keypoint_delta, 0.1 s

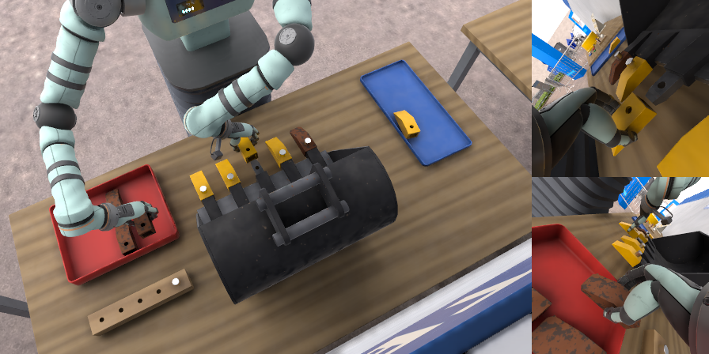R -368 972 360, 1 100 1, 89 -1 45, 33, tips 13 16 104, 20 61 105, 5 61 105. L -102 981 584, 0 100 1, -89 1 -45, 33, tips 13 -15 105, 17 -60 105, 3 -60 106. Base. Camera 1051, -4 90 44, 100 4 0

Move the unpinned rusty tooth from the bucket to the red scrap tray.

R499498499512499505486500491t502520495i499490498m500491497 L501503500514500505487500491t501478494i500513497m500508498 B500500500
